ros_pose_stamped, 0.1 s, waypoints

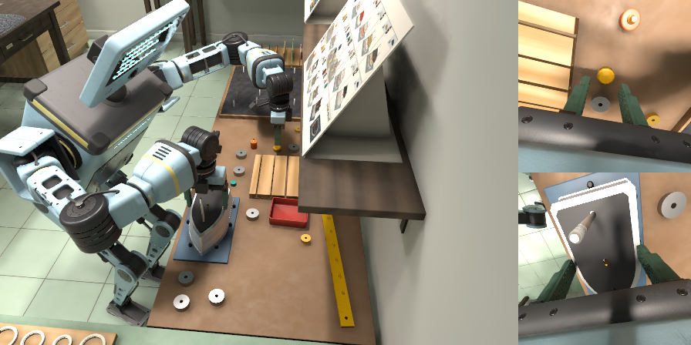R 480 -84 84, -1 0 -100, 95 31 -1, 91. L 531 323 56, 0 -1 -100, -33 94 -1, 42. Base. Camera 934 -743 862, -31 70 -65, 92 40 -1
right_pose: {position: {x: 0.4797, y: -0.0836, z: 0.0836}, orientation: {x: -0.589, y: -0.808, z: 0.002, w: 0.003}}
right_gripper: {position: 0.0906}
left_pose: {position: {x: 0.5312, y: 0.3228, z: 0.0562}, orientation: {x: -0.167, y: 0.986, z: -0.004, w: 0.000}}
left_gripper: {position: 0.0422}
base: {forward: 0.0000, left: 0.0000, turn_left: 0.000}

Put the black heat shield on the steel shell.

right_pose: {position: {x: 0.4804, y: -0.0831, z: 0.0836}, orientation: {x: -0.587, y: -0.809, z: -0.002, w: 0.000}}
right_gripper: {position: 0.0973}
left_pose: {position: {x: 0.5310, y: 0.3221, z: 0.0564}, orientation: {x: -0.164, y: 0.986, z: -0.007, w: 0.000}}
base: {forward: 0.0003, left: 0.0001, turn_left: 0.000}
